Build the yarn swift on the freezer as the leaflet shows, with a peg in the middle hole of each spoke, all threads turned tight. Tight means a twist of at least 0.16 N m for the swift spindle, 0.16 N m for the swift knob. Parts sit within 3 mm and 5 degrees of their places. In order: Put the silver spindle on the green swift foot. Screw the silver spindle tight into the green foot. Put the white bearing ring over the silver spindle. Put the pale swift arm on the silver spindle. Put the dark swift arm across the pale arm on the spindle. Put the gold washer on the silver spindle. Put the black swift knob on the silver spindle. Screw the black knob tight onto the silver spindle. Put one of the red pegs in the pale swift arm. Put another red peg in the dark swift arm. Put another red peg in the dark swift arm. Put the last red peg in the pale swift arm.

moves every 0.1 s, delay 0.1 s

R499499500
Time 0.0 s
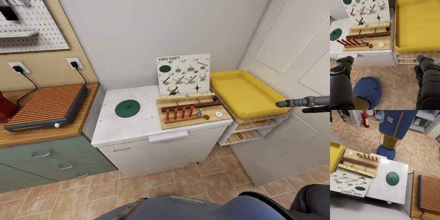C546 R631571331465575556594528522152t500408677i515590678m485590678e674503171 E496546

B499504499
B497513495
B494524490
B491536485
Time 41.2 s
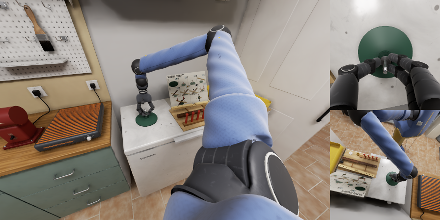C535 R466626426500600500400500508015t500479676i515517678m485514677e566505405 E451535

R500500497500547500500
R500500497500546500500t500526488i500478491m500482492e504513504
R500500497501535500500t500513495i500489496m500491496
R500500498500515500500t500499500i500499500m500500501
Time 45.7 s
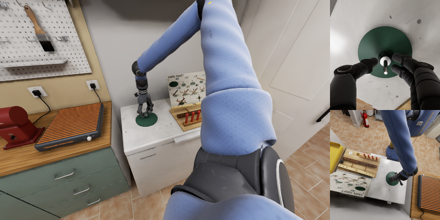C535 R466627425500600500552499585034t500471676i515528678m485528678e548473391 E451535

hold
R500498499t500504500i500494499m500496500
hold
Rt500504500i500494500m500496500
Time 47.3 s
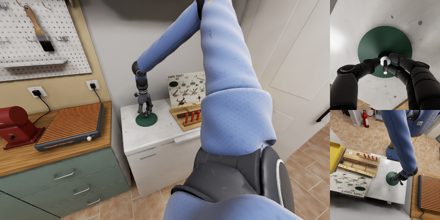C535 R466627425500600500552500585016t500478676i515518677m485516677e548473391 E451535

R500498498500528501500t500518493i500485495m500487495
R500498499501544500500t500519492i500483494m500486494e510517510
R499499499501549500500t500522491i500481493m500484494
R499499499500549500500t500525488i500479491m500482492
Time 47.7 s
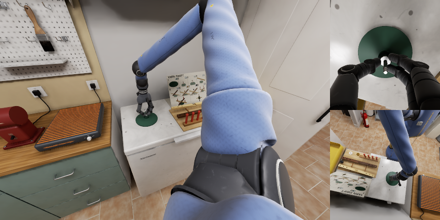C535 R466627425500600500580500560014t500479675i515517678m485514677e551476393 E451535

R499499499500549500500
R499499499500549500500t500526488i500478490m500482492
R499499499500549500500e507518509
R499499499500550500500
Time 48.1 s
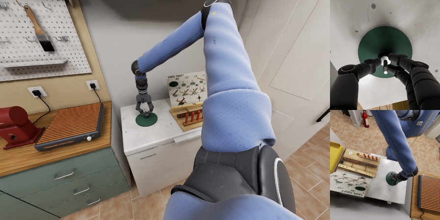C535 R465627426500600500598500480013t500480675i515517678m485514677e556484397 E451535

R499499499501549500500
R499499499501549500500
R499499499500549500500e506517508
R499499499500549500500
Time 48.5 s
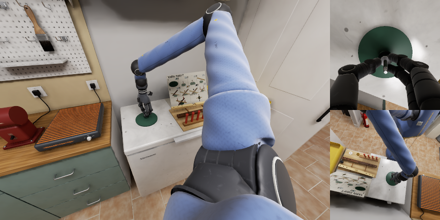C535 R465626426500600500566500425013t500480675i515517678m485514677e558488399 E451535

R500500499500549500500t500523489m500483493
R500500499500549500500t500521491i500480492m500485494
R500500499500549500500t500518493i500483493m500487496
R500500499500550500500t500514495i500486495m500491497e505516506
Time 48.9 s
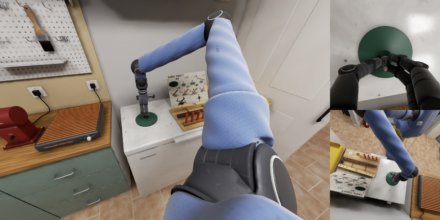C535 R465626426500600500488500401013t500480675i515517678m485514677e561494401 E451535

R500500499500549500500t500511497i500488496m500493498
R500500499500549500500t500507498i500491497m500497499
R500500499500549500500t500505498i500493497m500498499e504515506
R500501499500548500500
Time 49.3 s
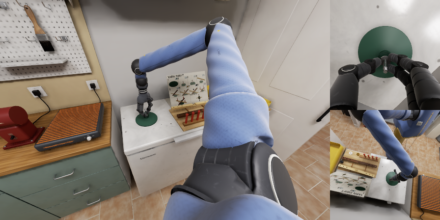C535 R465626426500600500423500436014t500479676i515517678m485514677e564499403 E451535

R500501498500547500500t500505498m500499499
R501500498500547500500i500494498m500499500
R501500498500547500500e504513504
R501500498500547500500
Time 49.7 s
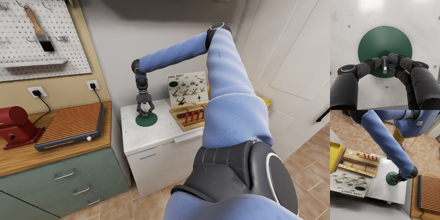C535 R466626426500600500400500502015t500478676i515517678m485514677e566503404 E451535

R501500498500547500500
R500500497501547500500e503511503
R500501497501546500500i500494498
R500501497500533500500t500502499i500498499m500499500
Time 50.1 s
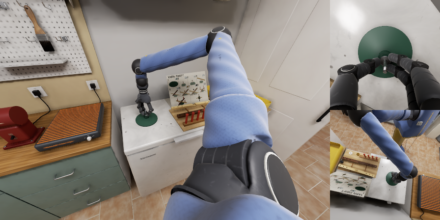C535 R466626426500600500426500567015t500478676i515517678m485514677e567506405 E451535

R500500498500514500500t500499500i500501500m500501500
Rt500498500i500502500m500502500
Rt500497500i500503500m500503500
Rt500496500i500504500m500505500
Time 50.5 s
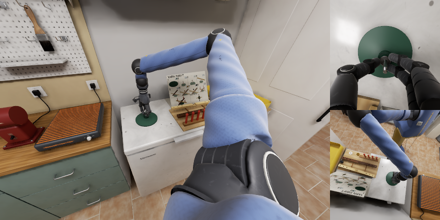C535 R466626426500600500441500581018t500477676i515519678m485515677e567507405 E451535

Rt500493500i500509500m500511500
Rt500495501m500513501
Rt500499501i500505500m500508501
Rt500501501m500503501
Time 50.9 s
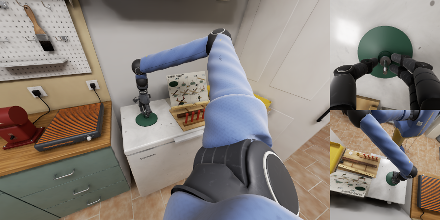C535 R466627426500600500441500581032t500471676i515526678m485525677e567507405 E451535

Rt500501500
hold
hold
R500499499500480500500
R500499499500461500500e498498500
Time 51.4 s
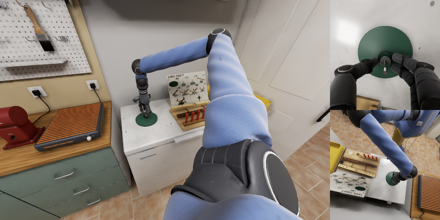C535 R466627426500600500438500579034t500471677i515527678m485528678e567507405 E451535

R499498499500453500500
R500498499500453500500e494488497
R500498499500453500500
R500498499500453500500
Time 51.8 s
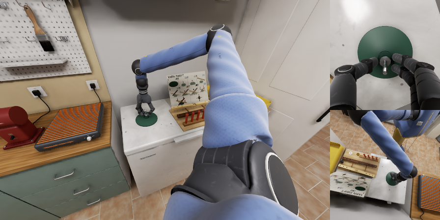C535 R466627426500600500401500511034t500471677i515527678m485528678e565501404 E451535

R500499499500453500500
R499498499500453500500e494493498
R499498499500453500500
R499498499500452500500e493495499
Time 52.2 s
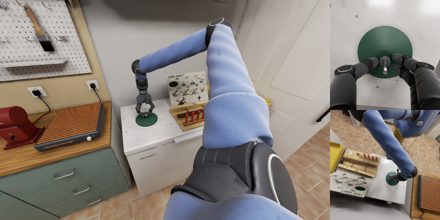C535 R465627426500600500418500443034t500471677i515527678m485528678e563497402 E451535

R499498498500451500500
R500498498500451500500
R500498498500451500500
R500498498500451500500e492492497
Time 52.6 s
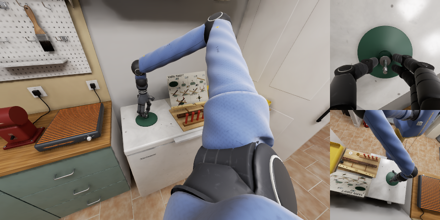C535 R465627426500600500479500402034t500471677i515527678m485528678e560492400 E451535

R499498498500451500500
R500499499500451500500
R500498498500450500500
R501498498500450500500e493492497
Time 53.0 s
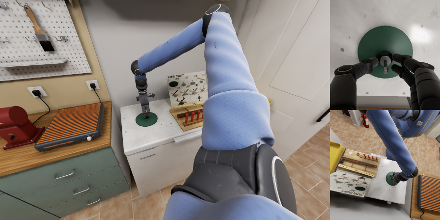C535 R465627426501600500551499414034t500471677i515527678m485528678e556486398 E451535

R500498498500451500500
R500499498500451500500
R501498498500451500500
R501498498500451501500
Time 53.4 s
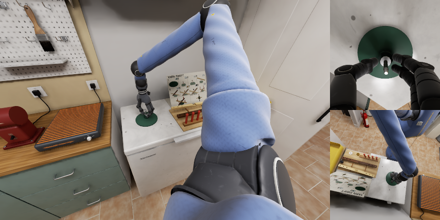C535 R465627426501600500596499472034t500471677i515527678m485528678e552481395 E451535

R501498498500451501500e494492495
R501498498500451500500
R501498498500451500500
R500498499500450500500
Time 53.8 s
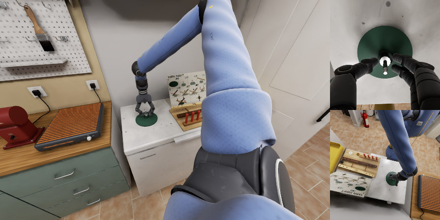C535 R466627425500600500589500545034t500471677i515527678m485528678e549474392 E451535

R501498499500451500500e489491495
R501498499500459500500
R501498499500478500500
hold
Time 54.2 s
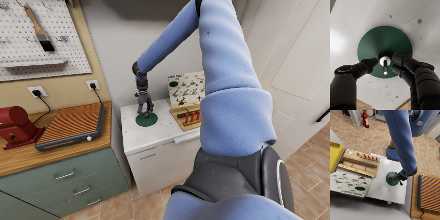C535 R466627425500600500551500586034t500471677i515528678m485528678e545470389 E451535

hold
Rt500505500i500496500m500495500
hold
Rt500505500i500496500m500495500
Rt500505500i500496500m500495500
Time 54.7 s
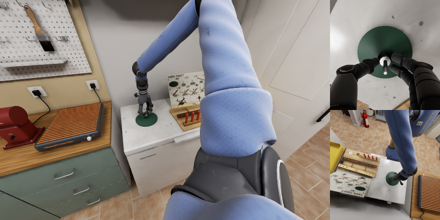C535 R466627425500600500551500586026t500476677i515524678m485523678e545470389 E451535

Rt500501500i500496500m500495500
Rt500499500i500496500m500495500
Ri500496500m500495500
Ri500496500m500495500
Ri500495500m500498500
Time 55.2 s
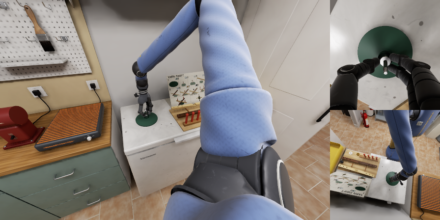C535 R466627426500600500551500586021t500475677i515519678m485518678e545470389 E451535

Rt500509497i500495498m500494497
Rt500520492i500488495m500486494
Rt500526489i500483492m500482492
R500498499500507500500i500483493
R500498499500526500500i500482492m500482492
R499498499501543500500t500525489i500480492m500481492
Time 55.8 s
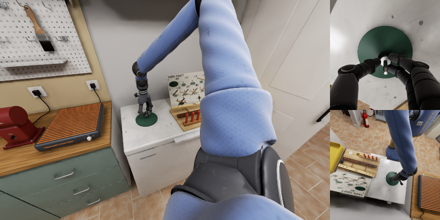C535 R466627425500600500554500584015t500479676i515517678m485515677e545471389 E451535

R499499499501549500500t500527488i500479491m500480491
R499499499500550500500
R499498499500549500500
R499499499501549500500e511519511
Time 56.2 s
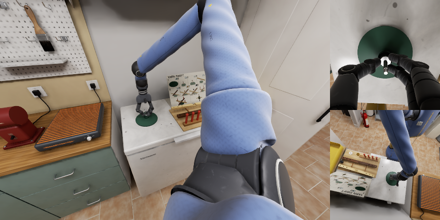C535 R465627425500600500598500521015t500479676i515517677m485515677e551477394 E451535

R499499499501550500500
R500499499500550500500
R499499499500550500500
R499499499501549500500
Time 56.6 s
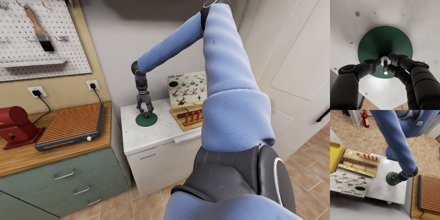C535 R465627426500600500586500448015t500479676i515518677m485515677e555484397 E451535

R500499499501549500500
R500499499500550500500
R500499499500550500500e507518508
R500499499500549500500
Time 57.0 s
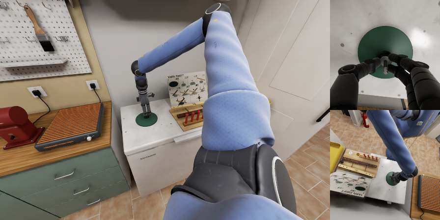C535 R465627426500600500536500407015t500479676i515517677m485515677e557488399 E451535

R500499499500549500500
R500499499500549500500
R500499499501549500500
R500499499501550500500e506516506
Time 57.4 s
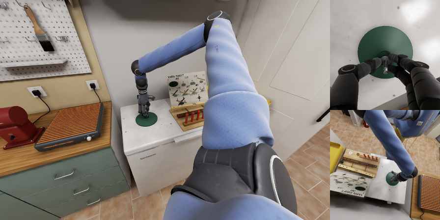C535 R465627426500600500454500411015t500479676i515518677m485515677e561494401 E451535

R500499499500549500500
R500499499500548500500
R500499498500547500500
R500499498500547500500e506514505
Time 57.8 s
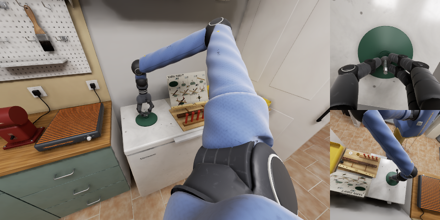C535 R466627426500600500406500465015t500479676i515517677m485515677e563499403 E451535

R500499498500547500500
R500499498501547500500
R500500498501547500500
R500500498500547500500e505513504
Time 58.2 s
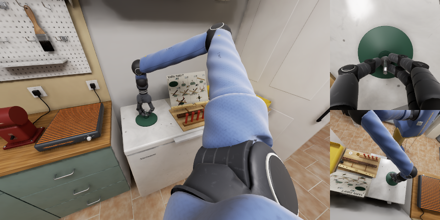C535 R466627426500600500406500535015t500479676i515517677m485515677e565503404 E451535

R500499498500547501500t500525488m500481492
R500500498500535500500t500512495i500490496m500491496
R500500498500516500500t500499500i500500501m500500501
Rt500499500i500502500m500502500
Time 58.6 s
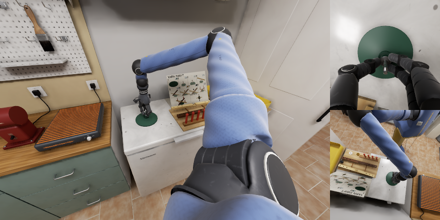C535 R466627426500600500441500580016t500478676i515517677m485515677e566506405 E451535

Rt500498500i500503500m500503500
R500500498t500497500i500504500m500504500
Rt500493500i500508500m500511500
Rt500493500i500508500m500512500
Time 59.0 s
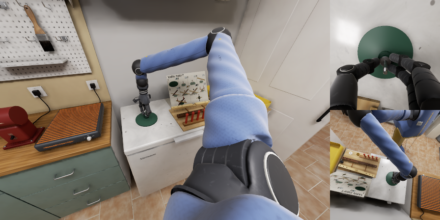C535 R466627426500600500441500581023t500475676i515521678m485519678e567506405 E451535

Rt500498500i500505500m500508500
Rm500503500
hold
hold
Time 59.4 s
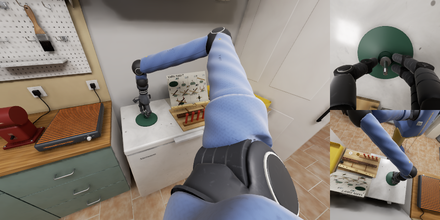C535 R466627426500600500441500581034t500471676i515527678m485528678e567506405 E451535

R500498499500480500500e496492498
R500498499500460500500
R499497499500453500500
R499498499500452500500
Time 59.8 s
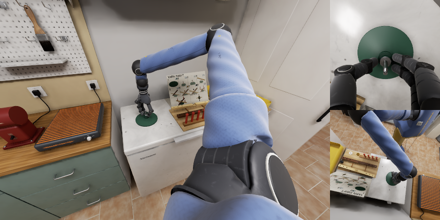C535 R466627426500600500411500545034t500471676i515527678m485528678e565501404 E451535

R500498500500451500500e496494499
R500498500500452500500
R500498499500452500500
R499498498500452500500
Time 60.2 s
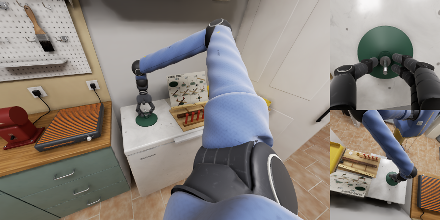C535 R466628426500600500404500474034t500471676i515527678m485528678e562497402 E451535

R499498498500452500500e494494498
R500498499500452500500
R499498499500451500500
R499498498500452500500
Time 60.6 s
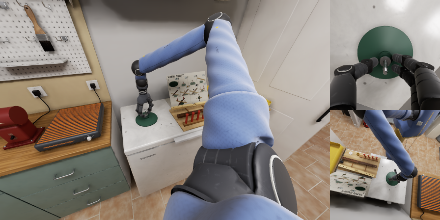C535 R465628426500600500446500416034t500471676i515527678m485528678e560492400 E451535

R499498498500452500500e493492497
R500497499500452500500
R500498498500452500500
R500498498500453500500
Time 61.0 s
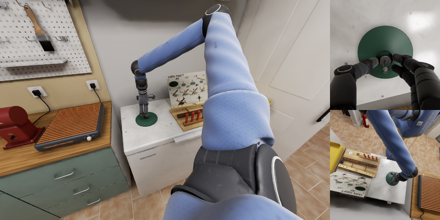C535 R465627426501600500516500401034t500471676i515527678m485528678e556487398 E451535

R500498498500452500500
R500498498500452500500e494492497
R501498498500452500500
R501498498500452500500
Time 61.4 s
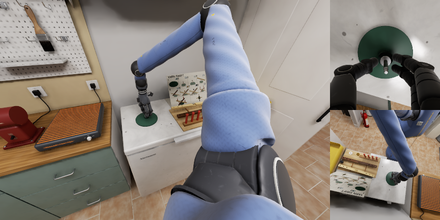C535 R465627426501600500572500430034t500471676i515527678m485528678e554483396 E451535

R501498498500452500500
R500497498500452500500
R501498498500451500500
R501498498500450500500
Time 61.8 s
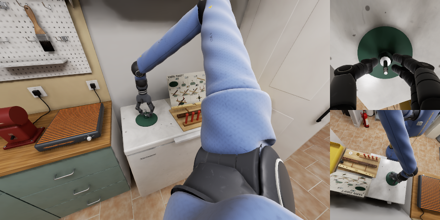C535 R465627425500600501600499506034t500471676i515527678m485528678e548475392 E451535

R501498499500450500500e490492495
R501497499500450500500
R501498499499450500500
R500498499499451500500
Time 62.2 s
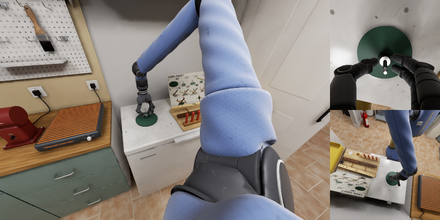C535 R466627425500600500568500574034t500471676i515527678m485528678e543469388 E451535

R501498499500465500500
R500498499500485500500
hold
Rt500501500i500499500
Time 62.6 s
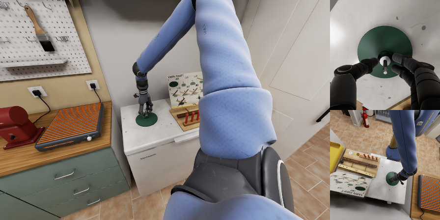C535 R466627426500600500541500591034t500471676i515527678m485528678e540466386 E451535

Rt500504500i500496500m500496500
R500498498
Rt500504500i500496500
Rt500504500i500496500m500496500
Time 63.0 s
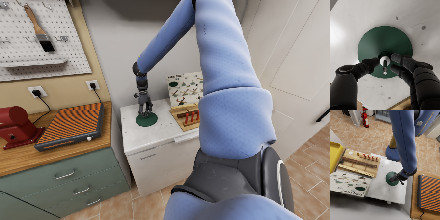C535 R466627425500600500542500591026t500475676i515524678m485525678e540466386 E451535

Rt500504500i500496500
Rt500499500i500496500m500496500
Ri500496500m500496500
Ri500495500
Ri500501500m500496500
Ri500501500m500496500
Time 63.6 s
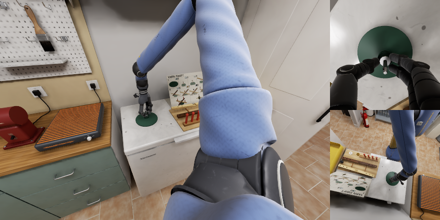C535 R466627426500600500542500591021t500475676i515520678m485517678e540466386 E451535

hold
Rm500496500
Rt500505499i500495499m500497499
Rt500512496i500490497m500492497
Rt500513495i500489496m500491496
Rt500515494i500488495m500489495
R500498499501514500500t500517493i500486494m500487494
R499498498501534500500t500517493m500487495
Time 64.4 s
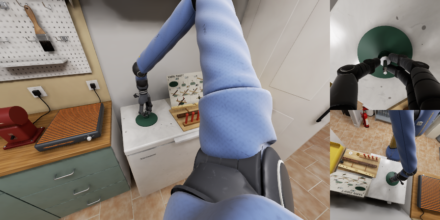C535 R466627426500600500549500587016t500478676i515517677m485515677e541467387 E451535

R499498498500546501500t500519492i500485494
R499498499500549501500t500521491i500483493m500484494
R499498499500549500500t500525489i500480492m500481492
R499498499501549500500
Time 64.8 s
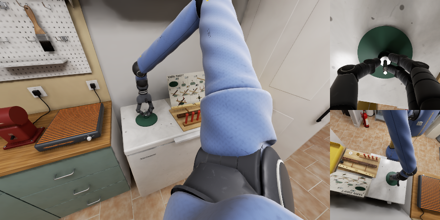C535 R465627425500600500594500534014t500479675i515517677m485514677e547473391 E451535

R499499499501549500500t500525488i500479491m500480491
R499499499500548500500
R499499499500548500500e510519511
R499499499500548500500
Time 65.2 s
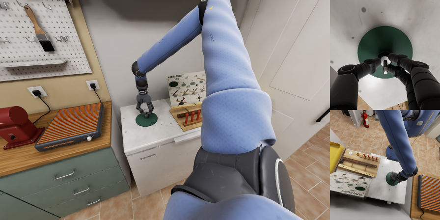C535 R465627426500600500592500462014t500479675i515517677m485514677e552479394 E451535

R499499500500548500500
R499499500500548500500
R499499499501548500500
R500499499501548500500
